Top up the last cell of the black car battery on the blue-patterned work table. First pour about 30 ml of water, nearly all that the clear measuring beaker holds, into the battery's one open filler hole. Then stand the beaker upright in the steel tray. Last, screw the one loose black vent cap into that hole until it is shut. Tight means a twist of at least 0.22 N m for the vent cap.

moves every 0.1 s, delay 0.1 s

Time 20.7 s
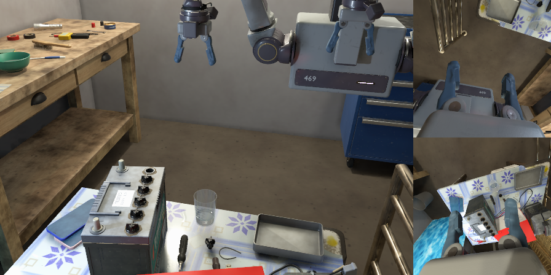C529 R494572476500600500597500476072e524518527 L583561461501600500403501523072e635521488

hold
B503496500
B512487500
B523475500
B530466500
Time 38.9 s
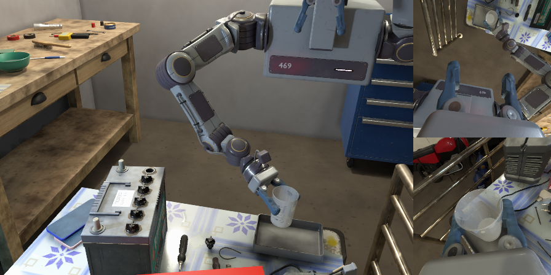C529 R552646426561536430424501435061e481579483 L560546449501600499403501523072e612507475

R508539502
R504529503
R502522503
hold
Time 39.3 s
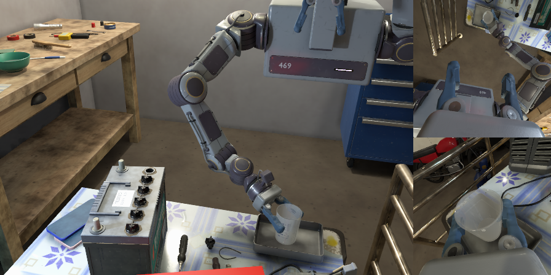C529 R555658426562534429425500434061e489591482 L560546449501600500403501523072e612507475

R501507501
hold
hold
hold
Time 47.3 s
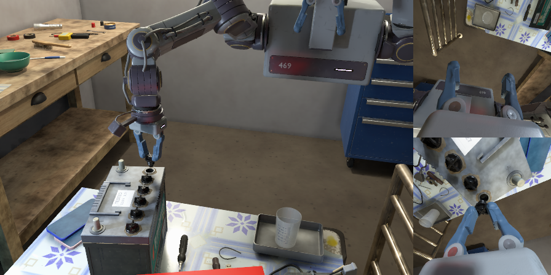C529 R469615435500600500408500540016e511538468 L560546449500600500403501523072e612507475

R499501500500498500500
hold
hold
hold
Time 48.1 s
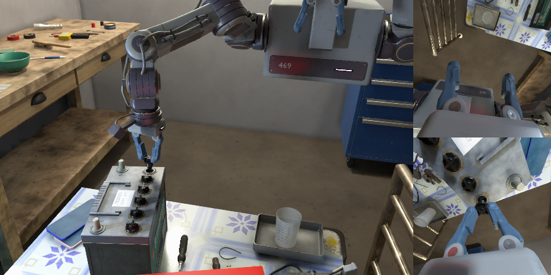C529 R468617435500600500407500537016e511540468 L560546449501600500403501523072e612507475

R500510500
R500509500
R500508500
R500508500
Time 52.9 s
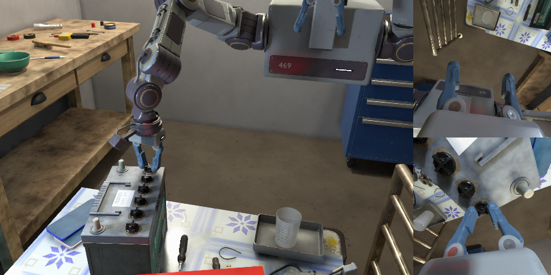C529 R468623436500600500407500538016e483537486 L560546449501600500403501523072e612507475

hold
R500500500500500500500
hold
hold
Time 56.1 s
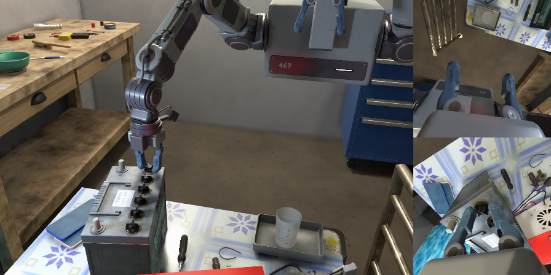C529 R468623435500600500593500462020e498531478 L560546449501600500403501523072e612507475

hold
hold
hold
hold
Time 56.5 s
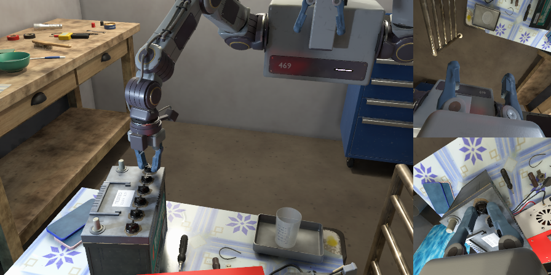C529 R468623435500600499593500463017e498530478 L560546449501600500403501523072e612507475

hold
R501500500500504500500
R501501500500515500500
R501501500500530500500
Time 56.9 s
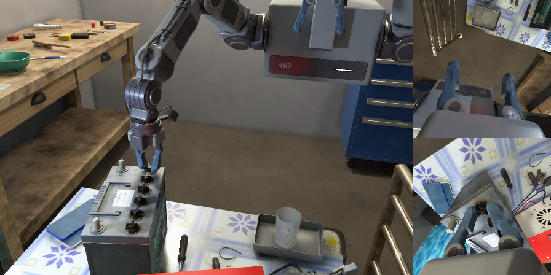C529 R468623435500600500592500460016e498531478 L560546449501600500403501523072e612507475

R501502500500546500500
R501502500500558500500
R501502500500565500500
R501501500500569500500
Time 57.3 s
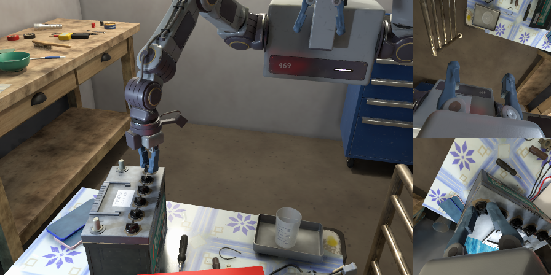C529 R468623435500600500561500421016e496530479 L560546449500600500403501523072e612507475

R501501500500570499500
R501501500500570499500
R501501500500570499500
R501501500500570500500
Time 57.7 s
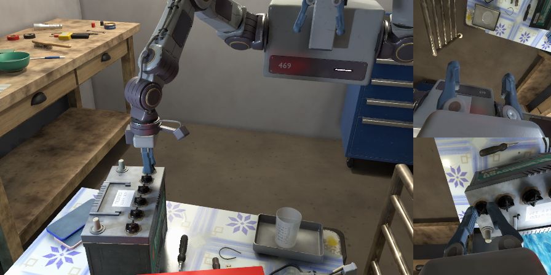C529 R468623435500600500488500401016e491531482 L560546449500600500403501523072e612507475

R501502500500570500500
R501501500500570499500
R501501500500570499500
R501502500500568499500
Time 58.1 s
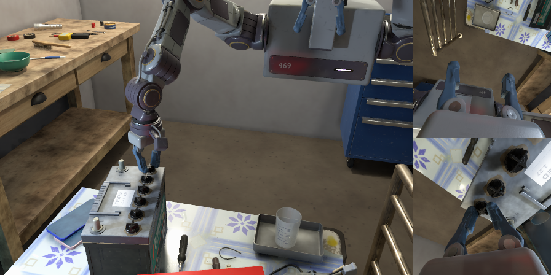C529 R468623435500600500422500438016e487533484 L560546449500600500403501523072e612507475

R501501500500561499500
R501501500500552499500
R501502500500543499500
R501502500500535499500
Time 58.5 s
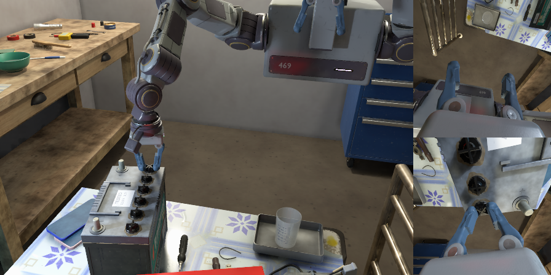C529 R468623436500600500400500499016e484536485 L560546449501600500403501523072e612507475

R501502500500528499500
R501501500500520499500
R501501500500512499500
hold
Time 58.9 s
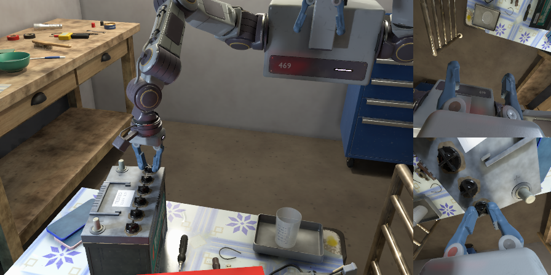C529 R468623435500600500404500528016e483538486 L560546449501600500403501523072e612507475

hold
hold
R501501500500502500511
hold
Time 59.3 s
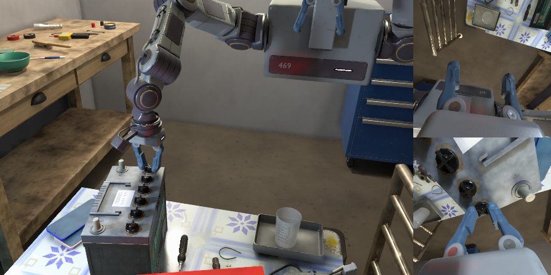C529 R468623435500600500405500531016e483538485 L560546449501600500403501523072e612507475

hold
hold
hold
hold
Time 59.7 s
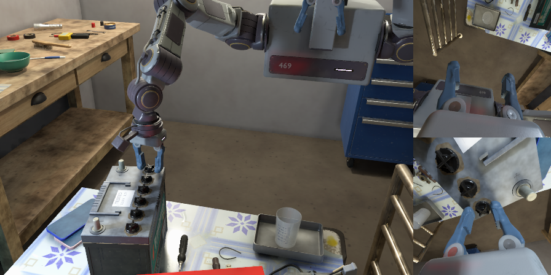C529 R468623436500600500405500532027e483538485 L560547449501600500403501523072e612507475

hold
R500493500
R500483501500500500518
R500469507
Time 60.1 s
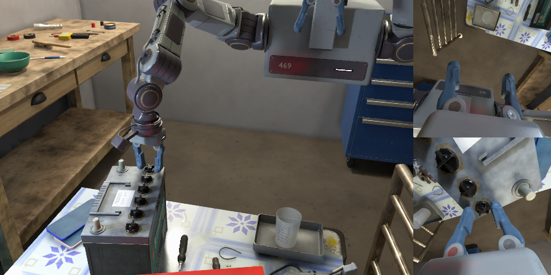C529 R468622436500600500405500532027e483538486 L560546449501600500403501523072e612507475

R500459516500500500537
R501455525
R501457531501500499535
R501465528
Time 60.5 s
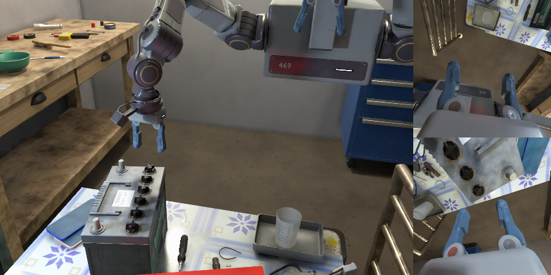C529 R468610441500600499405500532051e482530492 L560546449500600500403501523072e612507475

R501474522
R501484514501500500500
hold
hold
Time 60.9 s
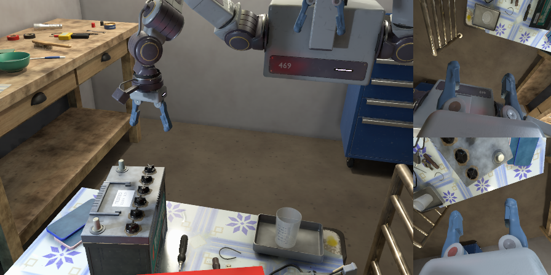C529 R469601447500600500405500532072e481524501 L560546449500600500403501523072e612507475

R500499501
hold
hold
hold
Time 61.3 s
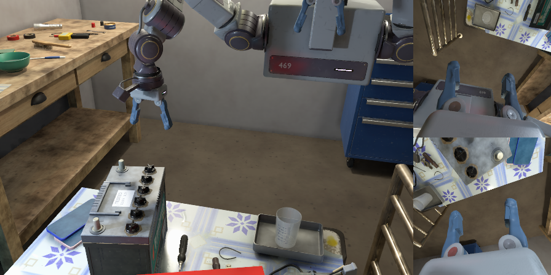C529 R469601448500600500405500532072e481524501 L560546449501600500403501523072e612507475

hold
hold
hold
hold
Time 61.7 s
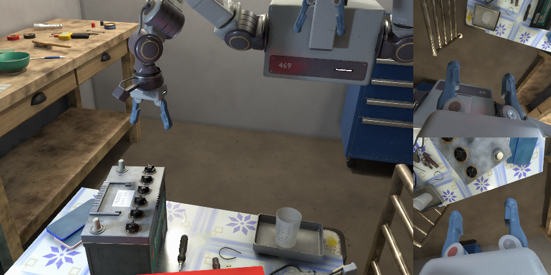C529 R469601448500600500405500532072e481524501 L560546449501600500403501523072e612507475

hold
hold
hold
hold
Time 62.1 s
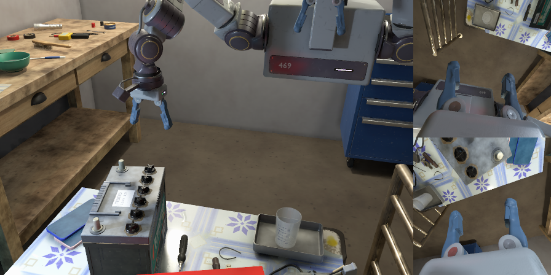C529 R469601448500600500405500532072e481524501 L560546449501600500403501523072e612507475

hold
hold
hold
hold
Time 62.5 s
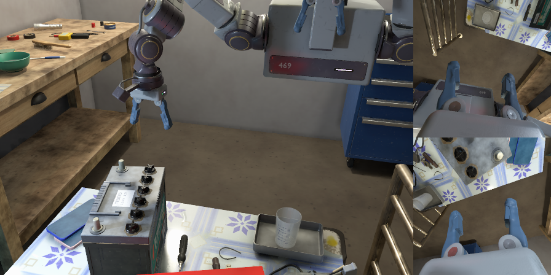C529 R469601448500600500405500532072e481524501 L560546449501600500403501523072e612507475

done
